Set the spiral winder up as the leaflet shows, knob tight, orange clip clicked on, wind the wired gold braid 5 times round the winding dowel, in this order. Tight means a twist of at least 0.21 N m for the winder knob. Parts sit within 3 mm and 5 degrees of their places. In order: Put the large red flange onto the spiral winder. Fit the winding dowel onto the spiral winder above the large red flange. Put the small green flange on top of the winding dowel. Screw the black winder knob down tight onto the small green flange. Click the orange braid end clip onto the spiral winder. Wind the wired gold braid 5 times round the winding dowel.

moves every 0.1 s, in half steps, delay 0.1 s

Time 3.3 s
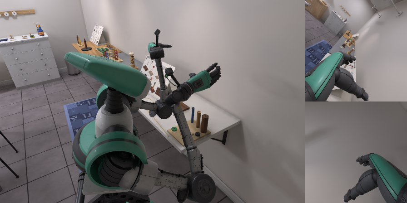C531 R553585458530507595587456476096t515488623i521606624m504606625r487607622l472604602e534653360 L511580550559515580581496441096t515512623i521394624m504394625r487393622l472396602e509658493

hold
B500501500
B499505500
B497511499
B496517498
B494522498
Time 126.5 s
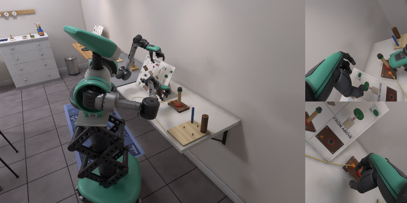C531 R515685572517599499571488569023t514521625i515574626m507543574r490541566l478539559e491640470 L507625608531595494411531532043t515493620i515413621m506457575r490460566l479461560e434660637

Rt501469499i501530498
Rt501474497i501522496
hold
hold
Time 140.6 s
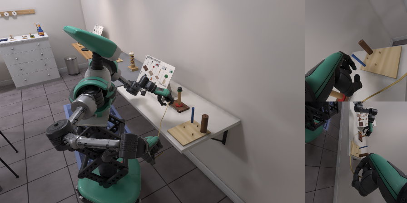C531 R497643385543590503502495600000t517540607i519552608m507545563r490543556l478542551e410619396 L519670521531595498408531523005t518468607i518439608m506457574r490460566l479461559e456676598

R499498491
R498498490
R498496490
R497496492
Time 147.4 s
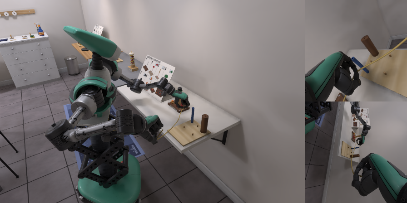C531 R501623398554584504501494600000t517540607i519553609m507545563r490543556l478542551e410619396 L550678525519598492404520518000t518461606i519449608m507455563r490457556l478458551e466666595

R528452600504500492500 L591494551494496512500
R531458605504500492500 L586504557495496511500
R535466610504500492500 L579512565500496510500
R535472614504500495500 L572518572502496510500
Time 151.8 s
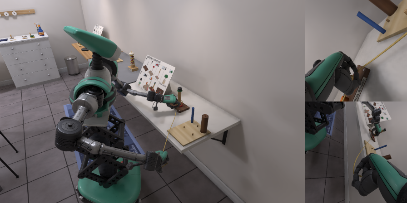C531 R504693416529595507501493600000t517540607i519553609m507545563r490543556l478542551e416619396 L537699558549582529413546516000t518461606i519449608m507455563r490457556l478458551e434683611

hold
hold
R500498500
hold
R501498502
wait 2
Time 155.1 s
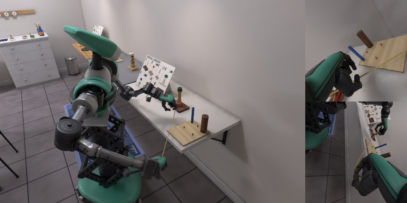C531 R502693406530595507501493600000t517540607i519553609m507545563r490543556l478542551e415619396 L526685527531595498408531522005t518468606i518438608m506456574r490460566l479461560e443685596

R497500492
R498498490
R498498490
R498500490
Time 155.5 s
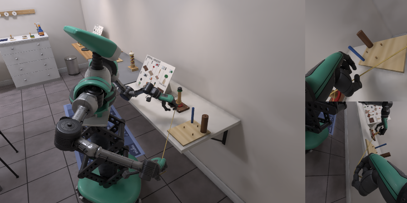C531 R501693405529595507501493600000t518540607i519553609m507545563r490543556l478542551e415619396 L526685527531595498408531522005t518468606i518438608m506456574r490460566l479461560e443685596

R498500490
R496500488
R496500488
R500500500
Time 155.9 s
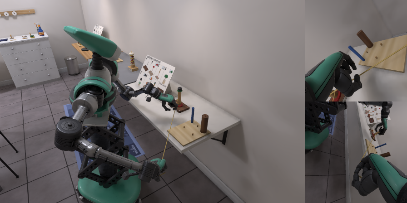C531 R501693403530595507501493600000t518540607i519553609m507545563r490543556l478542551e416619396 L526685527531595497408531522005t518468606i518438608m506456574r490460566l479461560e443685596

hold
hold
hold
R499500498
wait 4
L500502500
L507512500
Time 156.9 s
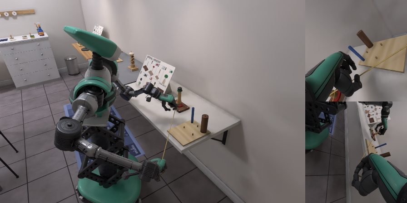C531 R501693404530595507501493600000t518540607i519553609m507545563r490543556l478542551e415619396 L526685527531595498408531522005t518468606i518438608m506456574r490460566l479461560e443685596

L513522498
L513526498
L510524498
L506516501
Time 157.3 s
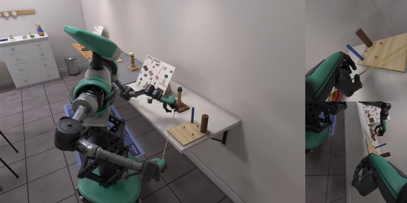C531 R501693404529595507501493600000t518540607i519553609m507545563r490543556l478542551e415619396 L528689527531595498408531522005t518468606i518438608m506456574r490460566l479461560e442685595

hold
hold
hold
hold
L503506498
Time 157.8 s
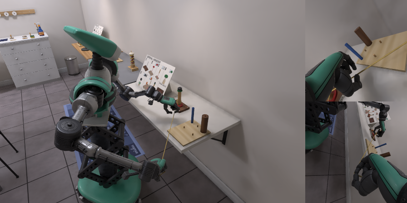C531 R501693404530595507501493600000t518540607i519553609m507545563r490543556l478542551e415619396 L528691527531595498408531522005t518468606i518438608m506456574r490460566l479461560e442685596

L505514497
L503516498501500502500
L503510498
L502504499
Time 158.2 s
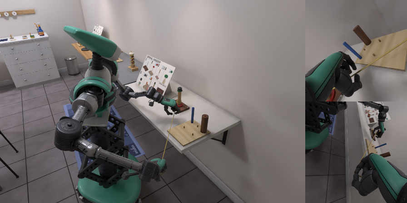C531 R501693404529595507501493600000t518540607i519553609m507545563r490543556l478542551e415619396 L529694527530595498407530523005t518468606i518438608m506456574r490460566l479461560e442686595

hold
Lt500497500i500503500
L500500500t500495500i500505500
Li500505500
Li501505500
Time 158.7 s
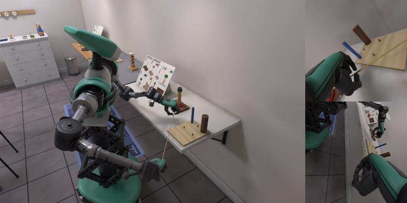C531 R501693404530595507501493600000t518540607i519553609m507545563r490543556l478542551e415619396 L530694527531595498407530523000t518464606i518442608m506456574r490460566l479461560e442686595

Li501505500
Li501505500
Lt500498500i500504499
Li500505499
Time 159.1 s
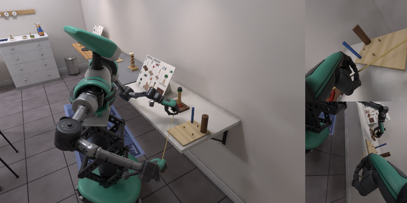C531 R501693404530595507501493600000t518540607i519553609m507545563r490543556l478542551e415619396 L530694527531595498407530523000t518462607i519447608m506456574r490460566l479461560e441686595

Lt500496500i501505498
Lt500495499i501505498
Lt500495499
Lt500497498r500500499l500500499
Lt500494496i501507495m500500497r500500497l500500497
Lt501491494i502510493l501500497
Lm500500497r500500497
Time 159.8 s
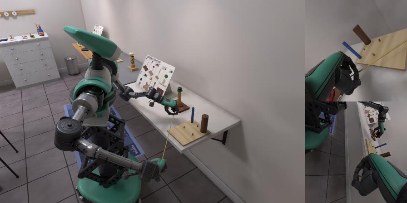C531 R501693404529595507501493600000t518540607i519553609m507545563r490543556l478542551e415619396 L530694527531595498407530523000t518461607i519448609m506456572r490460563l479461557e441686595

L498496497i502509494m500500497r500500497l501499497
L497494492m500500497
Lm500500497r500500497
Lm500500497r500500497l500500498
Lm500500497l500500498
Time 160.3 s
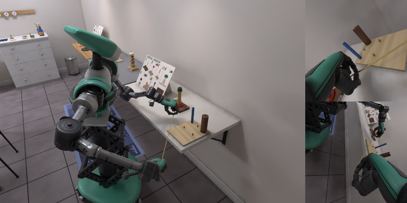C531 R501693404529595506501493600000t518540607i519553609m507545563r490543556l478542551e415619396 L529693527531595498407530522000t518461607i519448609m506456567r490460559l479460553e442686595

Lm500500497r500499497l500500498
R500496500 L501498494m500500497l500499498
R501476504 L518488495500502500500
R502452510498502501500 L540478494499502503500m500499498r499499499
R503426522 L563468500501502504500l500499499e563466493
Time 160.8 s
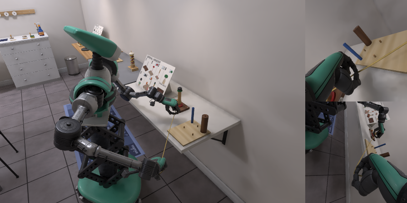C531 R501688405529595506502493600000t518540607i519553609m507545563r490543556l478542551e414618396 L533691526530595498407529523000t518461607i519448609m507456564r490459557l478459552e445684593

R508410536500500500500 L581460507500500507500r499499499e581446505
R510400554502500496500 L589454519501498509500r500498499e587430513
R514398566503500493500 L588452529501498509500e575432506
R516400576504500488500 L586456540501500509500e560438502
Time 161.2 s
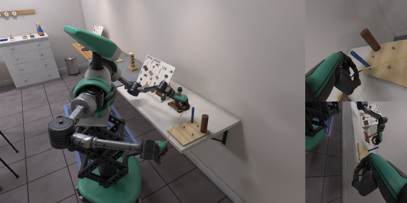C531 R503668415532595506502493600000t518540607i519553609m507545563r490543556l478542551e410617397 L551683529524597500405523523000t518461607i519448609m507455563r490457556l478458551e462671594

R519404584504500485500 L582460548501500509500e553434510
R523408593504502485500 L577462559503498508500e546436514
R529412602504502485500 L571470568505498507500e536446509
R531418608505500487500 L561480574505498507500
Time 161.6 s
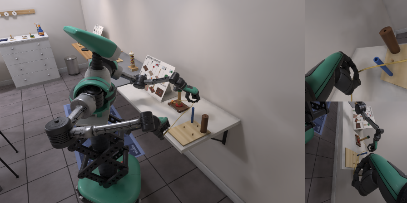C531 R509648434541591507502491600000t518540607i519553609m507545563r490543556l478542551e411617396 L567676541517598502404516523000t518461607i519448609m507455563r490457556l478458551e472659595

R532422609505500487500 L552488578505500507500
R530426610504502488500 L538498583507500507500
R530426613504502488500 L527504588509498506500
R531428615505502487500 L516506593509498506500
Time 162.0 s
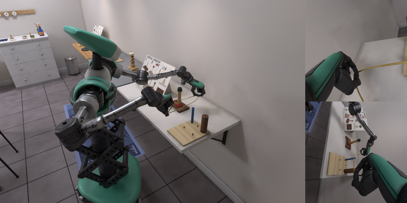C531 R516632457549587509502489599000t518540607i519553609m507545563r490543556l478542551e423617396 L576675558512599507403510523000t518461607i519448609m507455563r490457556l478458551e475652598

R531430615505502487500 L505504599509500503500
R529432612504502488500 L489504597511502502500
R527432605504500488500 L475504598512502504500
R523436593505500489500e590486535 L459502592514502503500
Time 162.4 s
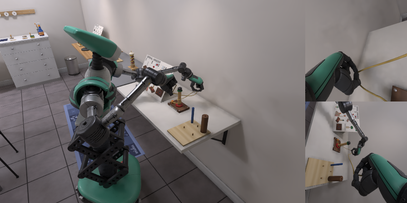C531 R523618480556582510502487599000t518540607i519553609m507545563r490543556l478542551e445618400 L575676579510598514403506524000t518461607i519448609m507455563r490457556l478458551e471652607

R520440581505502489500e573480535 L445500586513502501500
R514446566503502491500 L430496575513504498500
R510454549503502491500 L420492563513504498500
R506464530 L409494544514504495500
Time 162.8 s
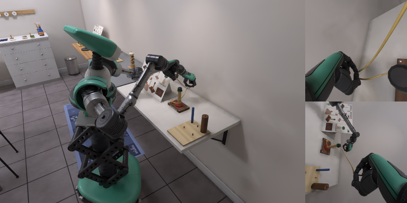C531 R527606495561578511502485599000t518540607i519553609m507545563r490543556l478542551e458614407 L562675595512596524404505527000t518461607i519448609m507455563r490457556l478458551e459655622

R501474512501500494500 L404494527514504493500
R495488493 L405504507513506491500
R490504478 L408512490509506489500
R487526463499500503500 L415528472507504485500
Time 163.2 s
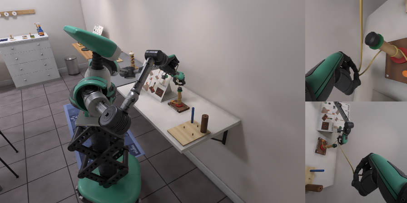C531 R527604495563577511501484599000t518540607i519553609m507545563r490543556l478542551e459613407 L543675599520593531406510531000t518461607i519448608m507455563r490457556l478458551e442657635

R485546450498500508500 L421542460506504484500
R482566435498498511500 L430556449504502481500
R478580423497498514500 L439560443500502478500
R475590415497498517500 L451558436496502481500
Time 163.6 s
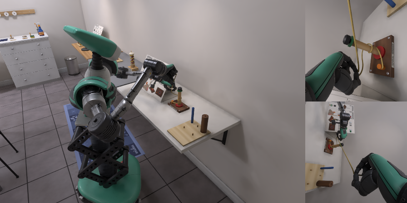C531 R522617482557581511502485599000t518540607i519553609m507545563r490543556l478542551e445617400 L528685589534588533409523533000t518461607i519448608m507455563r490457556l478458551e427661638

R473594409497498517500 L463552433495500482500
R476598405497496517500 L481546433494498485500
R478600406495496518500 L494540436494496487500
R481600409495498518500e442502494 L509532440496494491500
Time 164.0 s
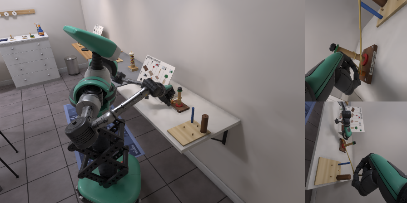C531 R517637463547587511501487599000t518540607i519553609m507545563r490543556l478542551e425617396 L523695575543585529411534531000t518461607i519448608m507455563r490457556l478458551e423671631

R482604410496498519500e454502497 L517524444494494492500
R482608418498498518500e468500500 L525514449493496493500
R484614424496498519500 L529506453494496495500
R484618435497498517500 L532502461494494495500
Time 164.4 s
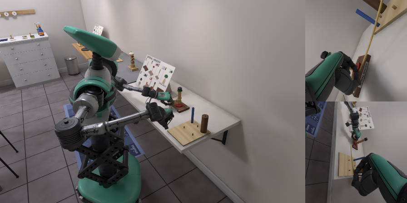C531 R512660445536593510502489599000t518540607i519553609m507545563r490543556l478542551e418617396 L528699564546584528412540526000t518461607i519448608m507455563r490457556l478458551e427680620

R486620444497498514500 L533498467492494496500
R488616457 L532500476493496497500
R491606472498500504500 L531498481495498496500
R494584485 L523500487496498498500
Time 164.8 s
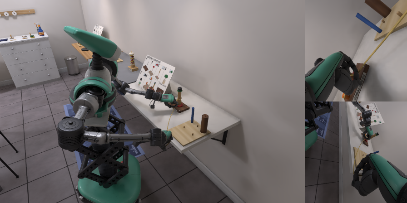C531 R509685436529595510502489599000t518540607i519553609m507545563r490543556l478542551e420618396 L535699558548584526412543521000t518461607i519448608m507455563r490457556l478458551e432683613

R496560491 L516500491496498498500
R498530497
L502498499
hold
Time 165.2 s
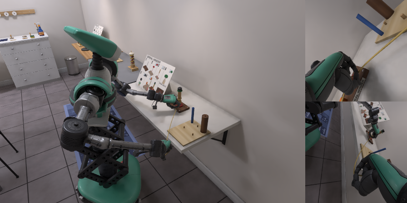C531 R509693435529595509502490599000t518540607i519553609m507545563r490543556l478542551e421619396 L537699557548584525412544520000t518461607i519448608m507455563r490457556l478458551e433684611

hold
Lt501492495
R500500500 Lt501496497i501504496m500500502r500501502l500501501
Lt500504499i499494499m500500504r500501504l501501503
Lt500509500i499487500m500503508r500504507l501503506
Lt500511501i499487500m500501509r500502508l501502507
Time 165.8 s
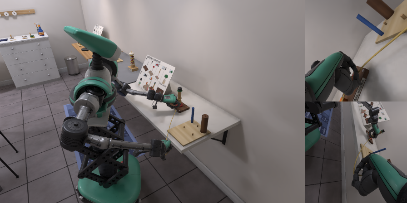C531 R509693435529595509502490599000t518540607i519553609m507545563r490543556l478542551e421619396 L537698557548584524413544520000t518462606i519446607m507455566r490458558l478459553e433684611

Lt500508501i499491500
Lt500503500m500499504
Ll500500501
L499498498i500501500r500500501l500500501
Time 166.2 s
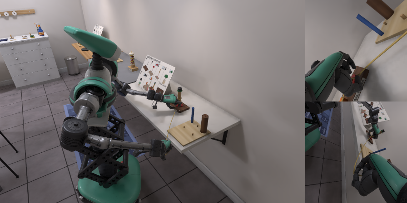C531 R509693435529595509502490599000t518540607i519553609m507545563r490543556l478542551e421619396 L537699557548584524413544520011t518471606i518434607m507456574r490460565l479461559e433684611

L492486488i500501500
L483474475t500497500i500502500
L478466464497502502500t500498500i500501500
L478464454493504507500t500496499i500503499m500500498r500500498l500500499
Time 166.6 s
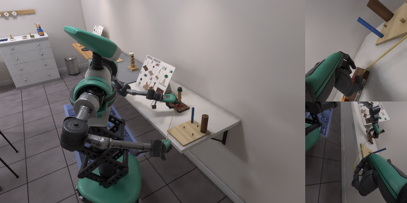C531 R509693435529595509502490599000t518540607i519553609m507545563r490543556l478542551e421619396 L534695554548584524413544520009t518470606i518435608m507456574r490460566l479461560e434684609

R497498492 L479462442485508513500t500499500i500501500m499500500r500501500l501500500
R497498485 L480460429478512518500t500499499i501503499m500500499r500500499l500500499
R496500481 L480458426476512519500t500500501i500501501m500500501r500500501l500500501e534498462
R496500481 L483460429479512519500t500500499i500501500
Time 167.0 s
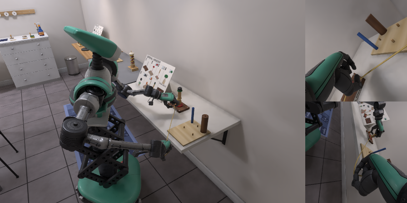C531 R508693433529595509502490599000t518540607i519553609m507545563r490543556l478542551e421618396 L529687541540591511410538521006t518468606i518438607m506457573r490460565l479461559e439685601

R496500481 L486468441481510515500t500496499i500504499m500500498r500499498l500500499
R496500483 L489478459486508512500t500499500i500501500m500500501r500499500l501500500
L494488480t500497499i500504499m500500499r500500499l501500499
L498494494t500502501i500498501m500500502r500500501l500500501
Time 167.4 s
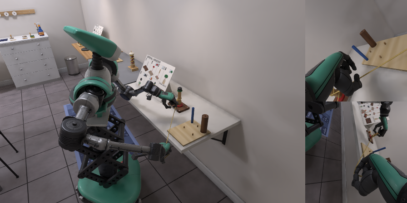C531 R508693430529595509502490599000t518540607i519553609m507545563r490543556l478542551e420618396 L526682529531595498408530523003t518466605i518440607m506457573r490459565l479461559e444685595

R499500498
Lr500500501
L500500500
R499498496
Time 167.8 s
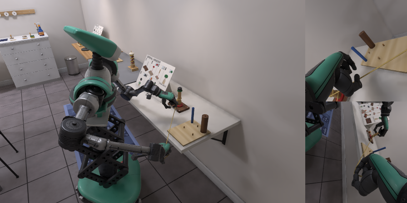C531 R507693429529595509502490599000t518540607i519553609m507545563r490543556l478542551e420618396 L526681529531595498408531523005t518468606i518438608m506457574r490459566l478461560e444685595

R499498491
R498500490
R498500490
R498500490
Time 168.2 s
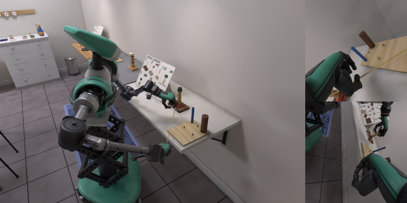C531 R507693428529595509502490599000t518540607i519553609m507545563r490543556l478542551e419618396 L526681529531595498408531523005t518468606i518438608m506457574r490459566l478461560e444685595

R498500490
R496500488
R496500488
R496500488
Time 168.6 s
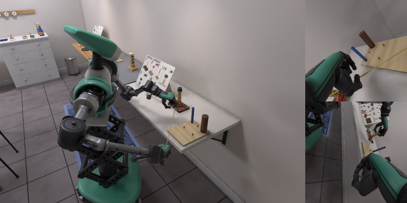C531 R507693426529595509502490599000t518540607i519553609m507545563r490543556l478542551e419618396 L526681529531595498408531523005t518468606i518438608m506457574r490459566l478461560e444685595

R499500498
hold
hold
hold
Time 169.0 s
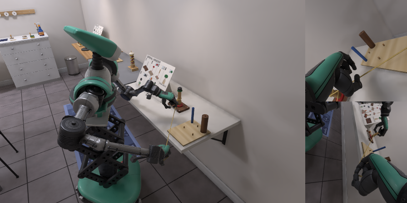C531 R507693426529595509502490599000t518540607i519553609m507545563r490543556l478542551e419618396 L526681529531595498408531523005t518468606i518438608m506457574r490459566l478461560e444685595

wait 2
L506516498
L512532496
L513538498
L512532499
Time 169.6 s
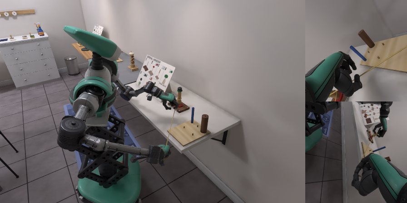C531 R507693426529595509502490599000t518540607i519553609m507545563r490543556l478542551e419618396 L528686529531595498408531523005t518468606i518438608m506457574r490459566l478461560e442685595

L506520498
R499500498
hold
hold
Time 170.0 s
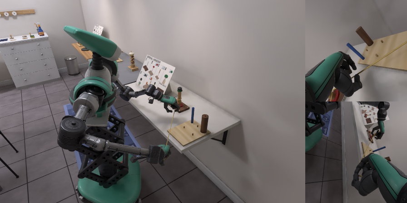C531 R507693426529595509502490599000t518540607i519553609m507545563r490543556l478542551e419618396 L529689529531595498408531523005t518468606i518438608m506457574r490459566l478461560e442685595

hold
L503508501497500499500
L507516500
L506516501
L504510499
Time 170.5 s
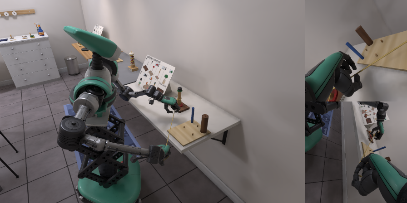C531 R507693426529595509502490599000t518540607i519553609m507545563r490543556l478542551e419618396 L530692529531595497408531522005t518468606i518438608m506457574r490459566l478461560e441686596

hold
hold
Lt500497500i500503500
Lt500495500i500505500
hold
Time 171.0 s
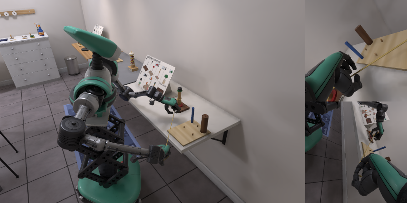C531 R507693426529595509502490599000t518540607i519553609m507545563r490543556l478542551e419618396 L530692529531595497408531522004t518467606i518439608m506457574r490459566l478461560e441686596

Li501505500
Li501505500
Li501505500
Lt499498500i500505499
